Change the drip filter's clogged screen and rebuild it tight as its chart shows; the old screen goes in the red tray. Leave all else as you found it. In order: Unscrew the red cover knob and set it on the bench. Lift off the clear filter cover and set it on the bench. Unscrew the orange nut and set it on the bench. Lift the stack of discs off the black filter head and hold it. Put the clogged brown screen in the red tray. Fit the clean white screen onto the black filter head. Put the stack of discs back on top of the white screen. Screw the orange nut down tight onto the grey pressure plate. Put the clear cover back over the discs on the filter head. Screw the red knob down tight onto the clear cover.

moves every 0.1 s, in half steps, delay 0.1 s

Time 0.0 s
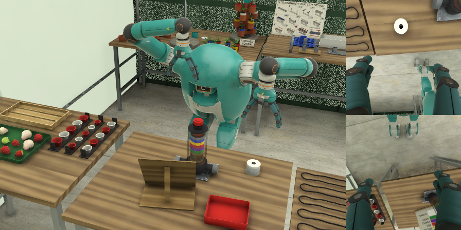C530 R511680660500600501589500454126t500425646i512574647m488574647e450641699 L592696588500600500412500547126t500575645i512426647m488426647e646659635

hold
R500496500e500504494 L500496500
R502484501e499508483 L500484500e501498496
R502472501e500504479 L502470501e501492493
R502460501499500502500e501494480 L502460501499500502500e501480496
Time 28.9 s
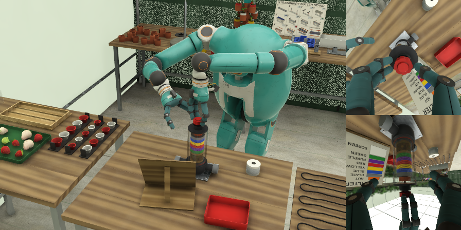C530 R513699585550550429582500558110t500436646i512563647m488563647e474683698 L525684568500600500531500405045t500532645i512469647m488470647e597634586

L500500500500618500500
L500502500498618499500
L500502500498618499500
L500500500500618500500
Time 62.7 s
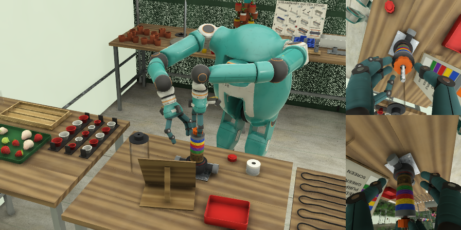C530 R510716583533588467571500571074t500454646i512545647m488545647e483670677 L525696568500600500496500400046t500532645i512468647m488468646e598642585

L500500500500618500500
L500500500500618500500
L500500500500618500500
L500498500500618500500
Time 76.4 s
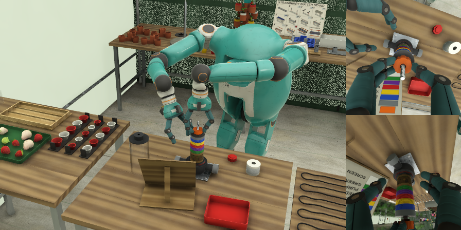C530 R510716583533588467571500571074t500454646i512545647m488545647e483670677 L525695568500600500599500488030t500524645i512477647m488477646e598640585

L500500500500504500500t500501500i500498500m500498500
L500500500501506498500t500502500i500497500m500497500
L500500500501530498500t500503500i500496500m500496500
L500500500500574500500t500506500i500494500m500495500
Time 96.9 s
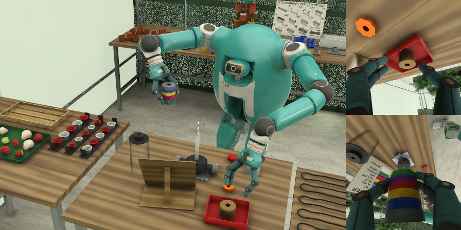C530 R496679597533588467571500571047t500468645i512532647m488532647e473652687 L559724515463588471553495415065t500542646i512459647m488460647e643660574

L545506552511570491500
L545506552510570495500
L545504552508570499500
L545506552510570504500
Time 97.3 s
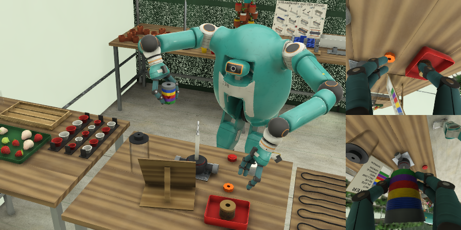C530 R496679597533588467571500571047t500468645i512532647m488532647e473652687 L569725528461592498503499400065t500542646i512459647m488460647e651660574

L545506552510570506500
L548506555509570511500
L548506558510568516500
L548506558510562516500
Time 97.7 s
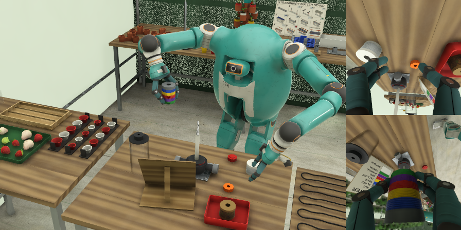C530 R495679597533588467571500571047t500468645i512532647m488532647e473652687 L579726540462589525452504412065t500542646i512459647m488460647e657663576

L547506556510554516500
L537504546508540515500
L527504534504526511500
L513502519502512507500
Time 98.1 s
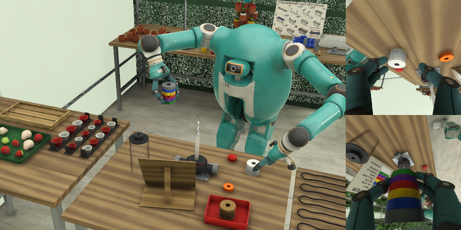C530 R496679597533588467571500571047t500468645i512532647m488532647e473652687 L589727552466582545422501438065t500542646i512459647m488460647e662665578

L505502507502504501500
hold
hold
L492512509t500504500i500496500m500496500
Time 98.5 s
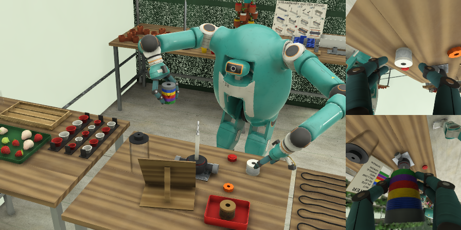C530 R496679597533588467571500571047t500468645i512532647m488532647e473652687 L591727555466581548418500443065t500542646i512459647m488460647e664666578

L483526520t500505500
L478536529t500504500m500496500
L477540533
L479536530i500499500
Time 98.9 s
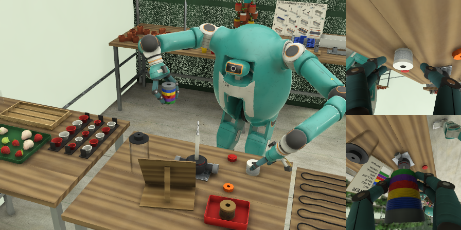C530 R496679597533588467571500571047t500468645i512532647m488532647e473652687 L588732559466581548418500443072t500546646i512456647m488456647e663668578

L483528522
L491514513
hold
L501500498
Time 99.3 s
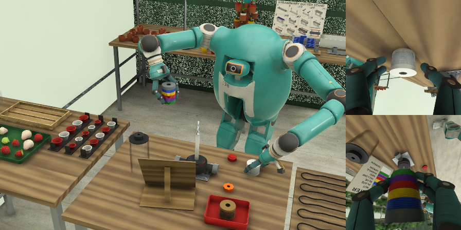C530 R496679597533588467571500571047t500468645i512532647m488532647e473652687 L584738564466581548418500443074t500546646i512455647m488455647e663671579

hold
Lt500496500i500504500m500504500
L500500500500502500500t500495500i500505500m500505500
Lt500495500i500505500m500505500
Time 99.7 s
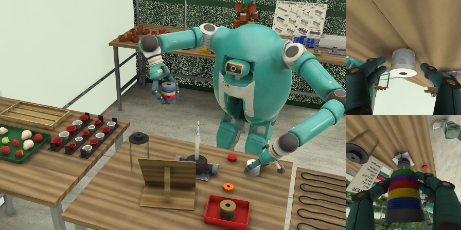C530 R496679597533588467571500571047t500468645i512532647m488532647e473652687 L585738563466581548418500442072t500545646i512456647m488456647e663671579

Lt500495500i500505500m500505500
L500500500500498500500t500495500i500505500m500505500
Lt500495500i500505500m500505500
Lt500495500i500505500m500505500
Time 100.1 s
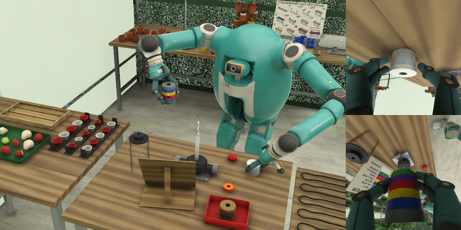C530 R496679597533588467571500571047t500468645i512532647m488532647e473652687 L584738563466581548418500443060t500539646i512462647m488462647e663671579

Lt500495500i500505500m500505500
Lt500495500i500505500m500505500
Lt500495500i500505500m500505500
Lt500499500i500505500m500501500
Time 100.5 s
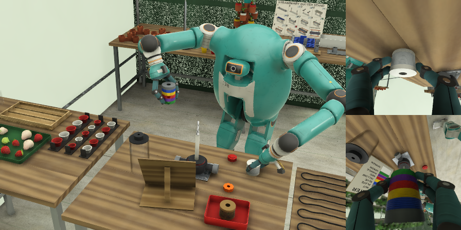C530 R496679597533588467571500571047t500468645i512532647m488532647e473652687 L584738563466581548418500442049t500534646i512468647m488467647e663671579

Lt500498500i500501500m500501500
L500496500t500494498i500503499m500504499
L500484500t500489497i500506498m500507498
L500468500t500489497i500507498m500508498
L498448499503498500500i500508499m500509499
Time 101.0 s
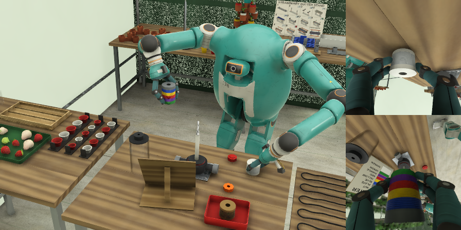C530 R496679597533588467571500571047t500468645i512532647m488532647e473652687 L585737563466581548418500442046t500532645i512469647m488468647e663671579

L496430499503494500500t500490498
L489416501500482500500m500509498
L479410503500472500500m500509498
L472414505500466500500
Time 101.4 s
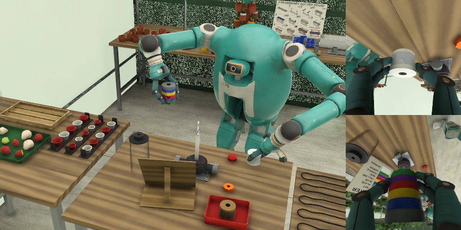C530 R496679597533588467571500571047t500468645i512532647m488532647e473652687 L583723563463581546422500437045t500531645i512470647m488468647e666664579

L465424504500464500500
L465432504502464501500
L465434504502464501500e510460504
L466436502500464500500
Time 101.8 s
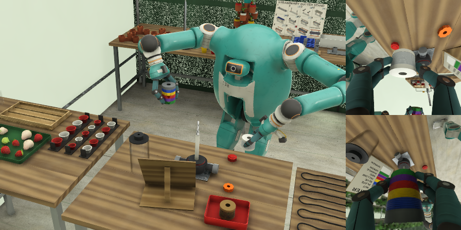C530 R495679597533588467571500571047t500468645i512532647m488532647e473652687 L576706564453581535441500419045t500532645i512470647m488468647e670655579

L468438504500464500500
L468440504502464501500
L468442504502464501500
L462444504500464500500
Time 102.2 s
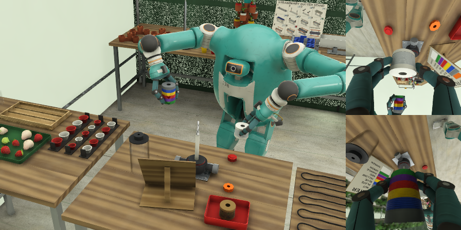C530 R496679597533588467571500571047t500468645i512532647m488532647e473652687 L569692564445581521466500406045t500532645i512470647m488468647e671647580

L456446505500464500500
L449452506500464500500
L444458507502464501500
L435466507502464501500
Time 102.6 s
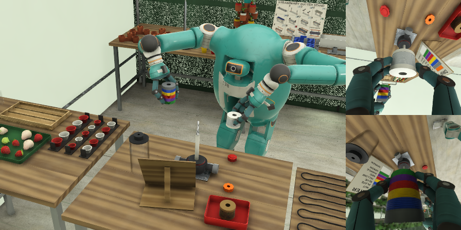C530 R496679597533588467571500571047t500468645i512532647m488532647e473652687 L559680565442581505492500400045t500532645i512470647m488468647e666642579

L428476507500464500500
L420486507500464500500
L414494508500466500500
L418502509500472500500
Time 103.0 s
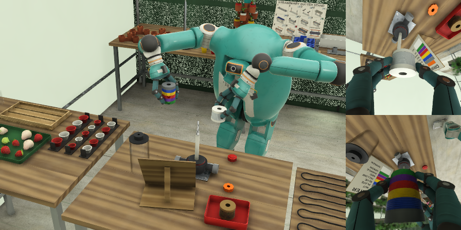C530 R496679597533588467571500571047t500468645i512532647m488532647e473652687 L544675566442581489519500402045t500532645i512470647m488468647e652640575

L428504507500480500500
L448504502500490500500
L466502502
L485500503
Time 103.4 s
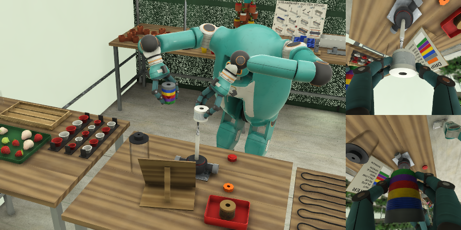C530 R495679597533588467571500571047t500468645i512532647m488532647e473652687 L528675567445581480534500406045t500532645i512470647m488468647e635640574

L496500502
hold
hold
L503512503503500497500e500496500
L505524504505500494500
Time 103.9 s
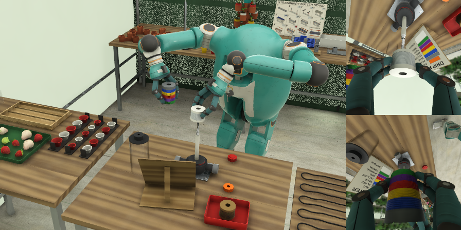C530 R496679597533588467571500571047t500468645i512532647m488532647e473652687 L526675567445581480534500406045t500532645i512470647m488468647e633640574

L503538503
L502550501
L502558501
L502558501
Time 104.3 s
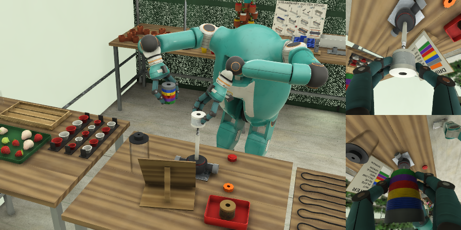C530 R496679597533588467571500571047t500468645i512532647m488532647e473652687 L527683568447583482534501406045t500532645i512470647m488468647e632643574

L499562502
L499568502
L500574500
L498578499e497534500
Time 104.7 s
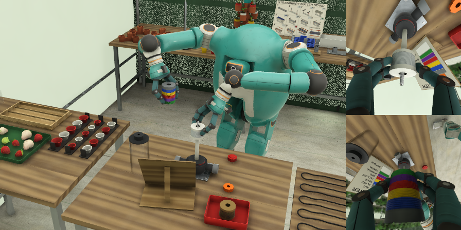C530 R496679597533588467571500571047t500468645i512532647m488532647e473652687 L527697568447583482534501406045t500532645i512470647m488468647e633650573

L498580499
L498576499
L498566499
L498552499
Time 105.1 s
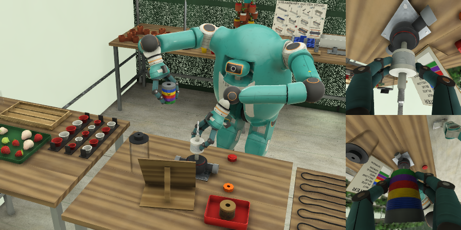C530 R496679597533588467571500571047t500468645i512532647m488532647e473652687 L526714568447583482534501406045t500532645i512470647m488468647e632658574

L498540499
L498530499
L498516499
hold
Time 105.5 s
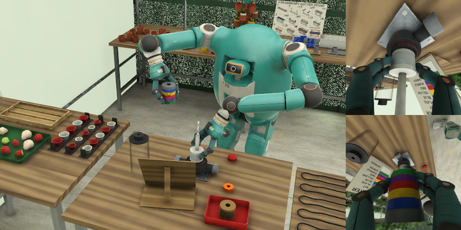C530 R496679597533588467571500571047t500468645i512532647m488532647e473652687 L526724568447583482534501406045t500531645i512470647m488468647e631664574

hold
R509502489 Lt500493499i500506499m500507499
R521502476 Lt500498500i500502500m500502500
R534502464 Lt500501500i500499500m500499500
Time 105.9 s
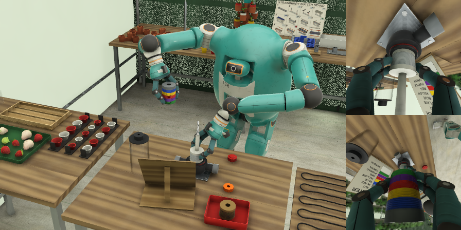C530 R496679597533588467571500571047t500468645i512532647m488532646e474652686 L526724568447583482534501406045t500532645i512470647m488468647e632664574

R544502456 Lt500502500i500498500m500498500
R556502445 Lt500503500i500497500m500497500
R565502434 Lt500504500i500496500m500496500
R567502431 Lt500511500i500487500m500489500
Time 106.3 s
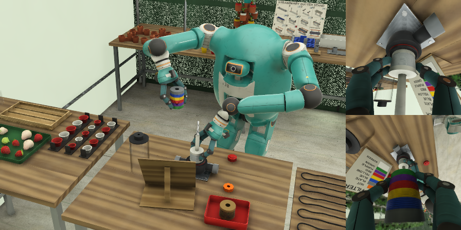C530 R506680587533588467571500571047t500468645i512532647m488532647e480652677 L526725568447583482534501406050t500534645i512467647m488466647e631664574

R565504434 L504498501i500489500m500491500
R556504445 L518494507
R546504456 L535488512e532482496
R533502468 L559480517503498497500i500499500
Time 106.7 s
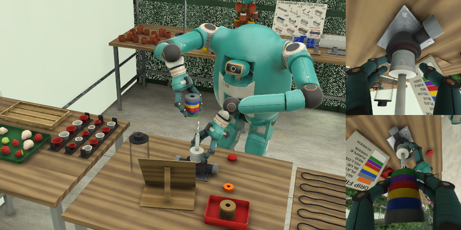C530 R520681573533588467571500571047t500468645i512532647m488532647e492650663 L528724568447583482534501406070t500544645i512457647m488457647e633664574

R524500478 L578474520505496494500
R512500489 L590476512510492488500
L590476496516488479500
L582484476518484473500
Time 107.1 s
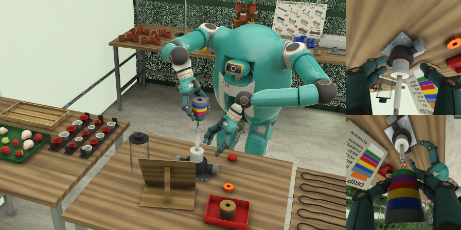C530 R526681568533588467571500571047t500468645i512532647m488532647e499649659 L544719571451586483538503407071t500545645i512456647m488456647e646657574

R497500500 L566496457516482472500
L544510437516482472500e486484498
L522518426516482472500
L501526422515482471500
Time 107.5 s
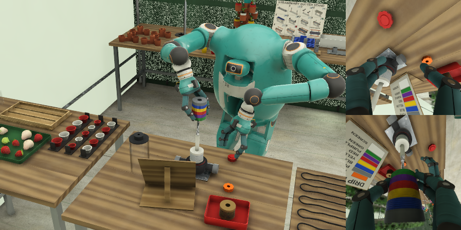C530 R525681568533588467571500571047t500468645i512532647m488532647e499649659 L559718563471595490550506414072t500545645i512456647m488456647e650652574

L489532421512482471500
L479532424509484474500
L475532428506484478500
L482528442503488484500
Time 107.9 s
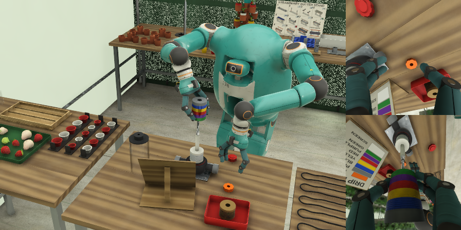C530 R525681568533588467571500571047t500468645i512532647m488532647e499649659 L558725546492600498562503421072t500545645i512456647m488456647e632655573

L485520456501494493500
L492510472
L498504490498500499500
hold
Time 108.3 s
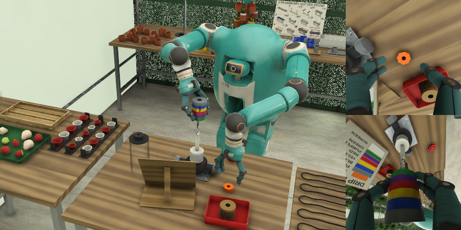C530 R525681568533588467571500571047t500468645i512532647m488532647e499649659 L554729537500600501566501425072t500545645i512456647m488456647e617659576

hold
R499516502 L501514498t500498500i500501500m500502500
R499532502 L503530500t500495500i500505500m500505500
R497542500t500512497i500490498m500490498e490520505 L502544501t500495500
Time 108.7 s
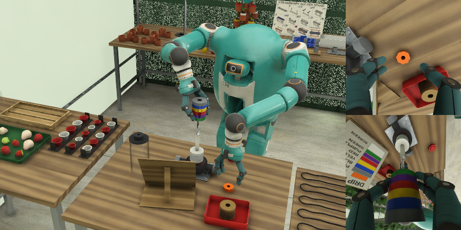C530 R525682568533588467571500571047t500468645i512532647m488532647e498649659 L554730537500600500566500425071t500545645i512456647m488456647e617660577

R498544499t500511497e492518506 L500546500t500495500i500505500m500505500
R500548500i500491498 L502542501t500495500i500505500m500505500
R500550500m500491498 L500530500t500495500i500505500m500505500
R500558500t500511498 L500516500t500495500i500505500m500505500
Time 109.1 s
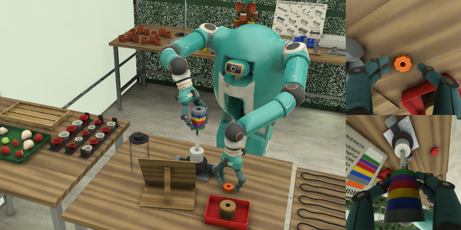C530 R525692568533588467571500571047t500468645i512532647m488532646e497654660 L555740537500600501566500425059t500538645i512462647m488462647e616665577

R500568500 Lt500495500i500505500m500505500
R500570500 Lt500495500i500505500m500505500
R500568500t500511498 Lt500495500i500505500m500505500
R500558500 Lt500495500i500505500m500505500
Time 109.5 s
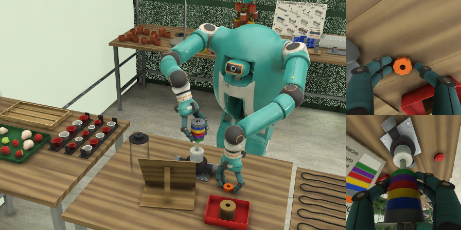C530 R525707568533588467571500571047t500468646i512531647m488532646e497663661 L555742537500600500566500425048t500532645i512467647m488468647e615666578

R500546500 Lt500495500i500506500m500505500
R500536500 Lt500495500i500506500m500505500
R500528500 Lt500495500i500506500m500505500
Lt500495500i500506500m500505500
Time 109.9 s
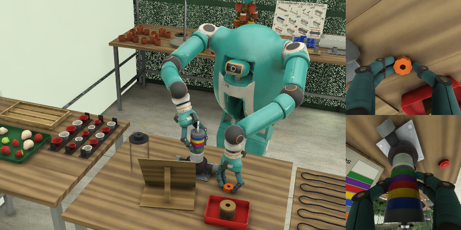C530 R525717568533588467571500571047t500468646i512531646m488532646e498668662 L555742537500600500566500425036t500526645i512474647m488473647e615666578

R500504500 Lt500501500i500506500m500501500
Lt500497499i500502499m500503499
Lt500493498i500504498m500506498
Lt500491497
